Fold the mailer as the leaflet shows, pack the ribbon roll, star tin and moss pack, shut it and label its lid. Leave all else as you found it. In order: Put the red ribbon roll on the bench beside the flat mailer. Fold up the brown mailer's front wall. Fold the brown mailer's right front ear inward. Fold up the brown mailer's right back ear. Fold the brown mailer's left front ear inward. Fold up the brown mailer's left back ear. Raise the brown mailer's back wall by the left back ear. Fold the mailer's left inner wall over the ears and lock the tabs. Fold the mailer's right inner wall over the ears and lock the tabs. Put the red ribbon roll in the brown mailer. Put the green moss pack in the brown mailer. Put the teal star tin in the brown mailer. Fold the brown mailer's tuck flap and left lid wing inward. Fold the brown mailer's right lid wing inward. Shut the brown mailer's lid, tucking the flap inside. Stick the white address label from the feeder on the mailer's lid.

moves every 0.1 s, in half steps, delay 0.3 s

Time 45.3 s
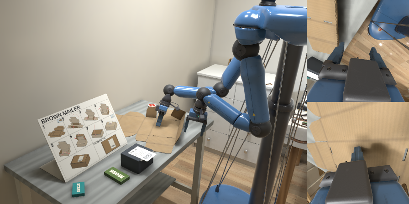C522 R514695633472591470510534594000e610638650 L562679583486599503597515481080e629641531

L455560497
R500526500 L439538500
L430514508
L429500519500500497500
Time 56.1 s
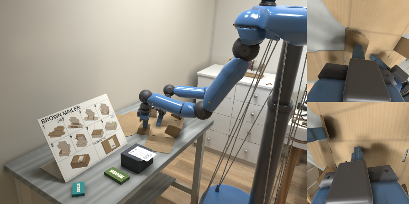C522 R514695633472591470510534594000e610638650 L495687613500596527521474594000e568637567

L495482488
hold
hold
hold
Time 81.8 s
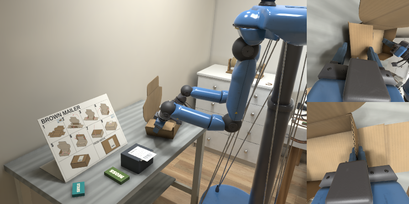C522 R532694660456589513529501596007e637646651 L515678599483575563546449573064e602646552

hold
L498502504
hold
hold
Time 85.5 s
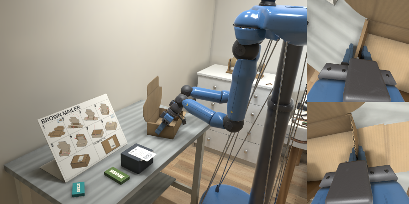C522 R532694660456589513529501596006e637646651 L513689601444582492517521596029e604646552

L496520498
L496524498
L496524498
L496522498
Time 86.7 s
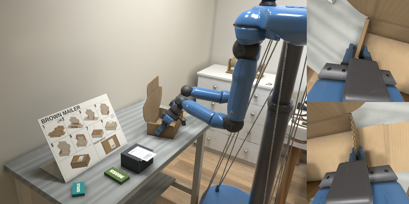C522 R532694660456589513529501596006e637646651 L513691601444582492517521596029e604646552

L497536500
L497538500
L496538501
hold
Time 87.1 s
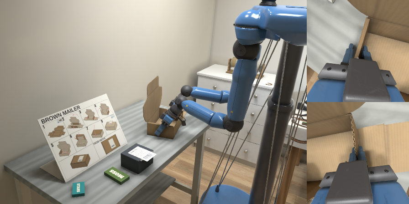C522 R532694660456589513529501596006e637645651 L513691600445583492518521596029e604646552

hold
R500512500503502503515
R499508498
R499500498
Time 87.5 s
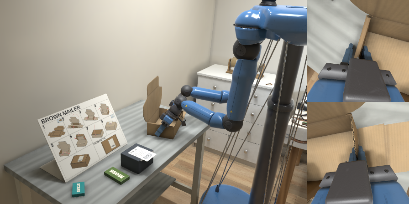C522 R532694660456589513529501596006e637645651 L513692600446584491517521596030e603646553

R499494498
R498496501
R497498503
hold
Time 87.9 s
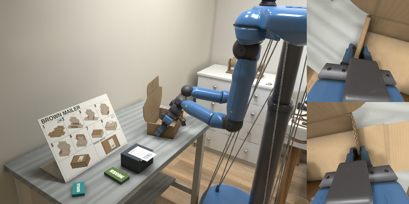C522 R533694659456589513530501595021e637646650 L513692600446584491517521596030e603646552

R497498503500500497500
R513472502498500491500
R525440502494500484500
R522420504490498479500
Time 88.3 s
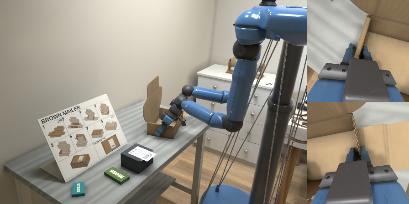C522 R533693659455588514530500595021e638646650 L513692600446584491517521596030e603646553

R513412512486498478500
R509430547482498473500
R511458583479498470500
R515488603482496470500
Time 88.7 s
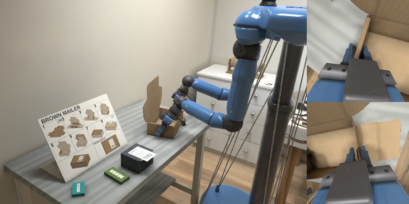C522 R538678660465593509529502596021e636645651 L513692600446584491517521596030e603646553

R518514606488494474500
R519540598497494479500
R518560588504494483500
R518570582507494486500 L496526501
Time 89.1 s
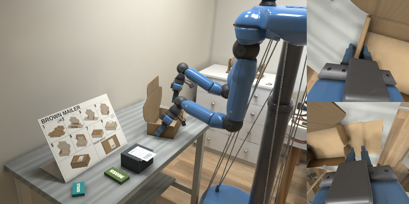C522 R542671677485599496528509596021e623642657 L513692600446584491517521596030e603646552

R517568581506494489500 L496522501
R516560571505494490500 L497518500
R514548556506496492500 L497516500
R506526532
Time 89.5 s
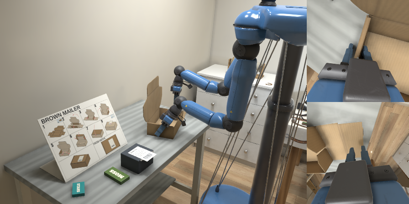C522 R547683696497600497524504597021e619641664 L513692600446584491517521596030e603646552

R501508510
hold
hold
hold
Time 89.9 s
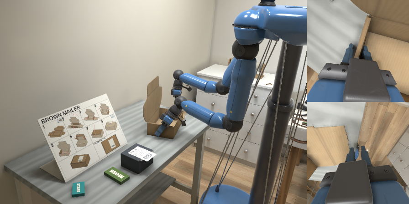C522 R550691706501600499522500598021e618640667 L513692600446583491517521596030e604646552

hold
R500502500
hold
R500502500
hold
R497502500
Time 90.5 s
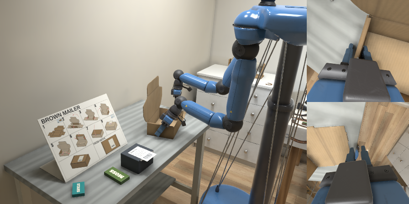C522 R550691706501600500522500598021e618640667 L513692600446583491517521596030e604646552

hold
R497508500
R502516499
R503524497
R500530497
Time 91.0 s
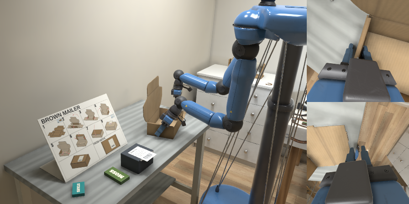C522 R550691706501600500522500598021e618640667 L513692600446583491517521596030e604646552

R495524491
R490512479
R490504479501500507500
R494500487504500523500
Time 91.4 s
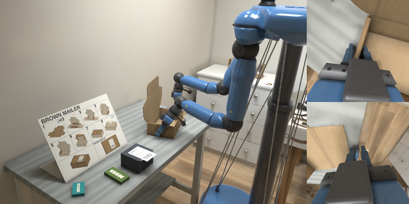C522 R551696705501600500522500598021e619640666 L513692600446583491517521596030e604646552

R495498488506498534500
R495496488506498537500
R497494487503506531500
R497490484500520518500
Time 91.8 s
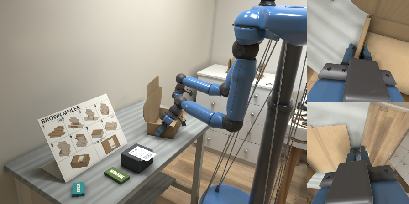C522 R550696703490599504523499597019e623642663 L513692600445583491517521596030e604646552

R497484481498522507500
R494476478498514501500
R491470474
R488468468
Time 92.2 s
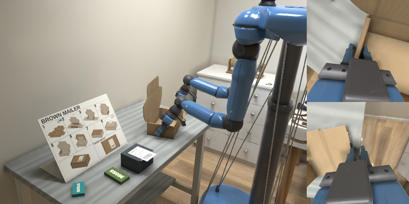C522 R550694702473596511533499594019e635645658 L513692600445583491517521596030e604646552

R487470464
R487478464
R489490469496500501500
hold
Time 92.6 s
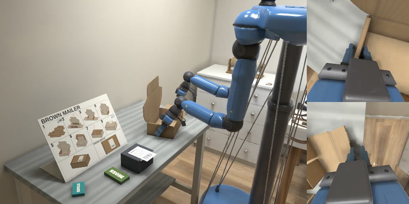C522 R549686699473596513537498593019e635645657 L513692600445583491517521596030e604646552

R496510490
hold
hold
R497502500
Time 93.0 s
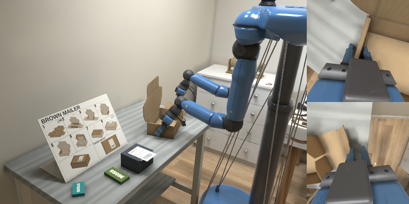C522 R548683694473596511537500593021e634645656 L513692600445583491517521596030e604646552

R497502500500500500540
R497502500500500500540
R497502500500500500540
R497502500500500500540
R497502500500500500527
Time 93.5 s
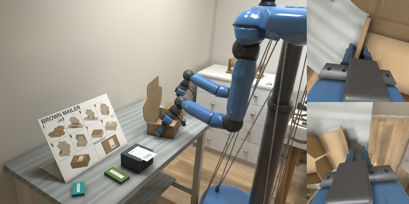C522 R548683694473596511537500593021e635645656 L513692600445583491517521596030e604646552

hold
hold
R491492492499496498500
R481480482494492500500
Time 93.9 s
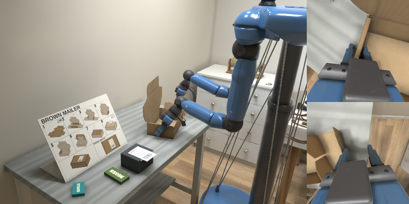C522 R548683694472595511537500593063e635645656 L513692600445583491517521596030e604646552

R475472474493490501500
R474472473492490499500
R474470464487490503500
R472472453479490510500
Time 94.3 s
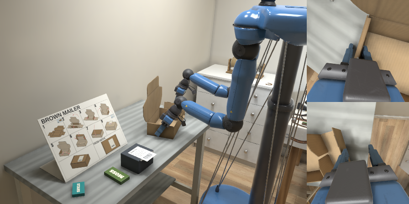C522 R546681692472596508534502594063e633645657 L513692600445583491517521596030e604646552

R474486446471490515500
R476506444462488520500
R481526448457484524500
R486534451459482525500
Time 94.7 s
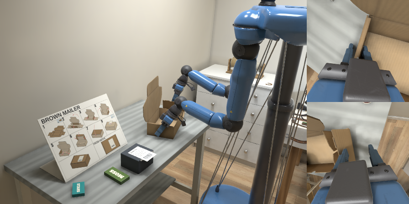C522 R541674684469595496526512596063e629644658 L513692600445583491516521596030e604646552

R489524451470486523500
R487508448483492517500
R485500447495496512500
R484496451502500509500
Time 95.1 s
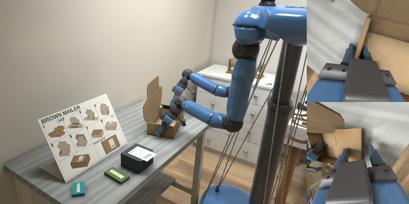C522 R537678672456583465511544589063e633645658 L513692600445583492517521596030e604646552

R485496458504500505500
R487498464503500503500
R490500479
hold
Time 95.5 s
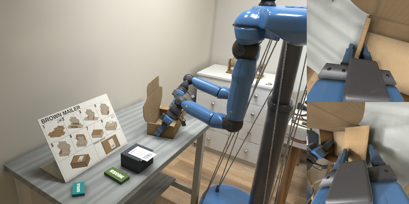C522 R535678661449575459503550587064e637645655 L513692600445583491517521596030e604646552

R497502500
hold
R497502500501500502485
R496506501510506499500
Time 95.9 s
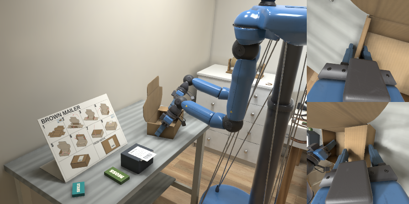C522 R533677656447575460502549587064e638646654 L513692600445583491517521596030e604646552

R495512504523512496500
R494516505536520493500
R493518504544526493500
R493520504547526493500
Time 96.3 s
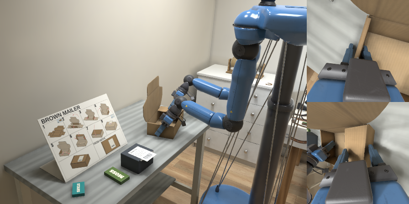C522 R533678656447577466505544590062e639646653 L513692600445583491517521596030e604646552

R493524504546526492500
R494530508539522493500
R496536514532520494500
R500532518526516493500
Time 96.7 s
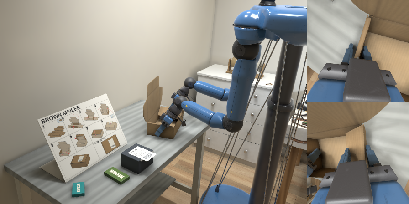C522 R532681657448585503524512596049e641646651 L513692600445583491517521596030e604646552

R503524519523514493500
R503516516
R501508507505502496500
R500506506
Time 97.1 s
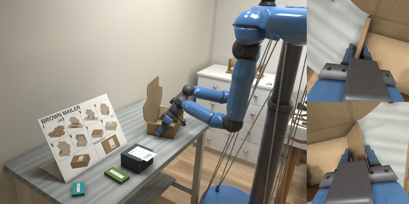C522 R532688659454584530538488592049e638646650 L513692600445583491517521596030e604646552

hold
R498506504500500500500
R500506506500502500478
R501506507502502499500
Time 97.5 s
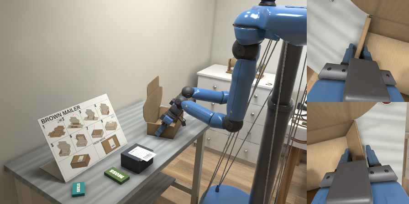C522 R532689660456583534540484590049e637646649 L513692600445583491517521596030e604646552

R501506510503502497500
R502508511505502496500
R501506513505502496500
R498508510506504498492
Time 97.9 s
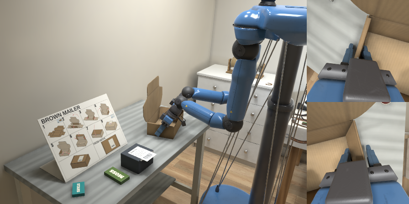C522 R532689660456583535541484590047e637646649 L513692601445583492517521596030e604646552

R499510511507506496500
R499510511
R499510511506504498500
hold
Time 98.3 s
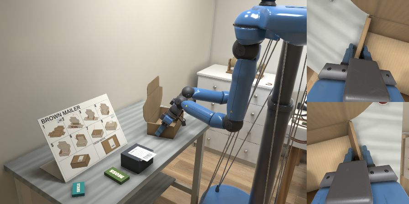C522 R533689662457583537541481589029e637646649 L513692601445583492517521596030e604646552

R497510508504502499508
R498510507504502499500
hold
hold
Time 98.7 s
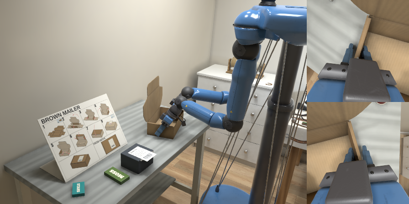C522 R533689663459583538542480588028e637645649 L513692601445583492517521596030e604646552

hold
hold
hold
R497508505
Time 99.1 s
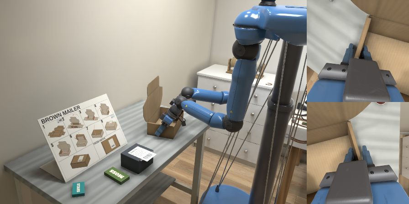C522 R533689663459582539542479588028e636645649 L513692601445583492517521596030e604646552

R497510505
R497514505
R497518505
R498522504
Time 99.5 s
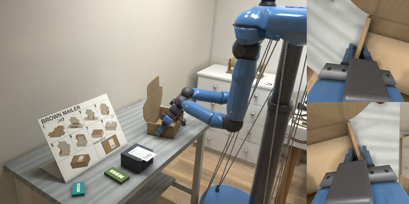C522 R533689663459582540543479588028e636645649 L513692601445583492517521596030e604646552

R498522504
R498520504502502499506
R498520504
hold
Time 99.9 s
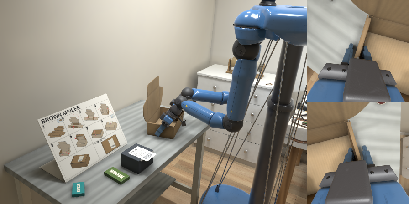C522 R533690663458582539542479588029e637645649 L513692601445583492517521596030e604646552

R498520504
R497522503503502500508
R498524501
R498526501
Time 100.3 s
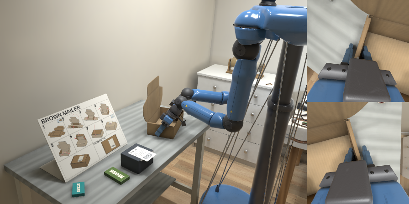C522 R533691663459582539542479588028e636645649 L513692601445583492517521596030e604646552

R500528503
R497532503
R497534503503502500500
R497538503504502502506
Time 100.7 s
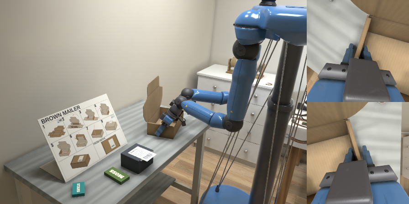C522 R533691663459582539542479588029e636645649 L513692601445583492517521596030e604646552

R497536503503500503500
hold
R495532504504500505500
hold
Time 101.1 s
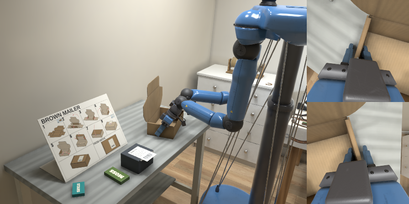C522 R534692663461583539542478588030e635645649 L513692601445583492517521596030e604646552

hold
hold
hold
R495532504504500505520 L497516497500498506521
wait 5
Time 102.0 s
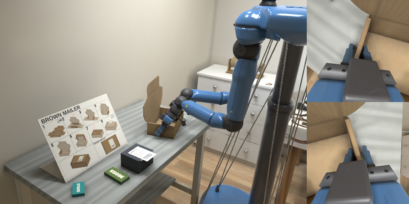C522 R534692663461583539542478588030e635645649 L513692601445583492517521596029e604646552

L497508500501500504500
L498490504503502503500
L501468507509508498500
L506448510515512487500
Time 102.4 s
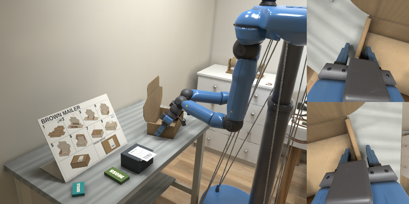C522 R534693664461583540542478588049e635645649 L513692601445583491517521596051e604646552

L512432505516512476500
L517420496515512468500
L509426471511512467500
L486444435505512475500
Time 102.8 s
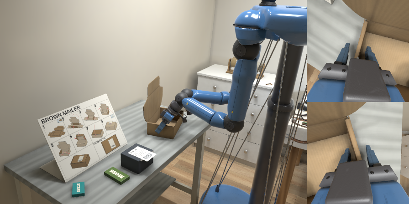C522 R534693663461583540542478588049e635645649 L515685602449586499522515596051e604646552

R496520501501500504500 L464468410501512483500
R496502501500498506500 L449486399499512490500
R494480500495496504500 L442496394498510494500
R497458497489494502500 L443498391497510497500
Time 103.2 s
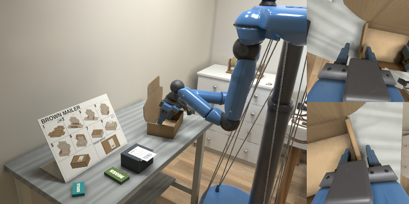C522 R534693663461583540542478588049e635645649 L517669594468594510533501595051e599646554

R508436491479492497500 L445496391496512498500
R521420487471488488500 L448494391496512498500
R530416504467488481500 L448496391497510497500
R543424537472492477500 L445498391497510497500
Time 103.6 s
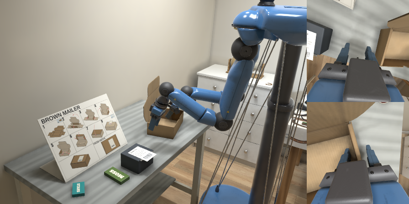C522 R533688663460585534540483590050e636646649 L505667572475596512541499591051e591645553

R546444574482496479500 L445498391497510497500
R542472606490498482500 L445496391497510497500
R513496616495498485500 L447496393496512498500
R468516607496500490500 L447496393496512498500
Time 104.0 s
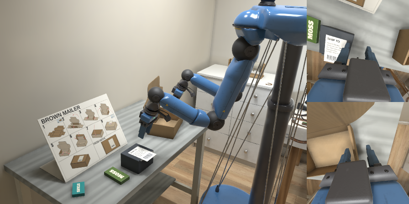C522 R540671665469594512532498595050e632645652 L493666548478597513549500587051e579642548

R428526591 L445498391497510497500
R404532573500500497500 L444500393497510497500
R394536561 L448520410497510500500
R390536556 L459552440497506500500
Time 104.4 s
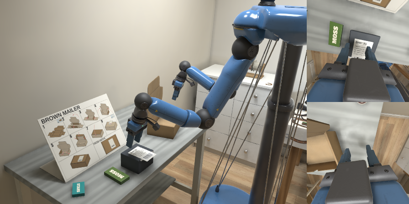C522 R542669688479598506531501595050e623642659 L482665524481597513556500583051e564636539

R400532552 L471568472
R416526547 L482566494498502501500
R444518533 L491548505
R475508514 L497522505
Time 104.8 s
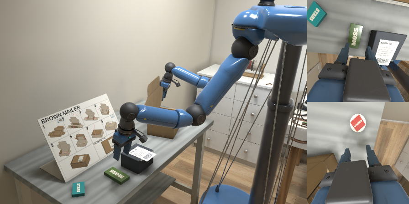C522 R519676702481598506531500595050e603633669 L471670505484598514562499579051e553626528

hold
L503500500
hold
hold
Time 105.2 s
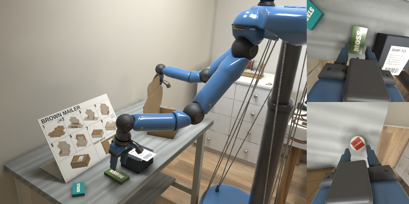C522 R507681709481598506531500595050e592623674 L468680504484598513562500578051e551625528

R498500501
R501498502
R503498500
hold
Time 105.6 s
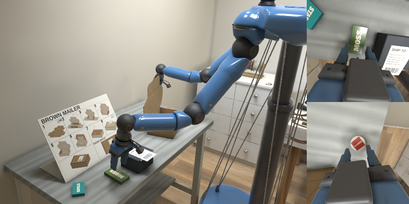C522 R507680709480598506531500595050e592623674 L468680504483598513562500578051e552625528

hold
hold
R500508500500500500530 L498508501500500500528
R498518501 L497518503
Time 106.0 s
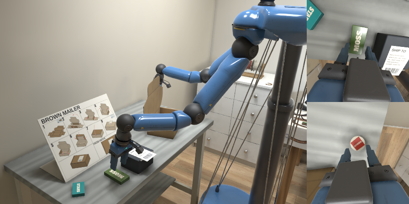C522 R507680709480598506531500595050e592623674 L468680504483598513562500578051e551625528

R497526500 L495526504
R497528500 L495528504
R497530500 L495530504
R497530503 L495530504
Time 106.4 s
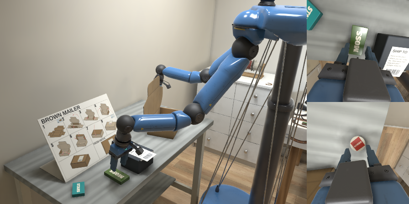C522 R507682709480598506531500595050e592623674 L468682505483598513562500578051e551625528

R497530503 L495530504
R496530501 L495530504
R496526501 L495526504
R497520500 L497520503
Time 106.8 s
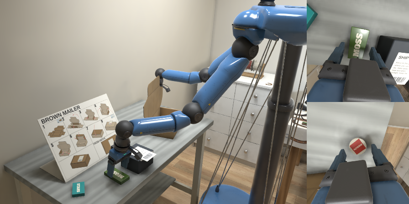C522 R506689709480598506531500595080e591622675 L467689506484598513562500578079e550624528

R498510501 L498512501
L501504502
hold
hold
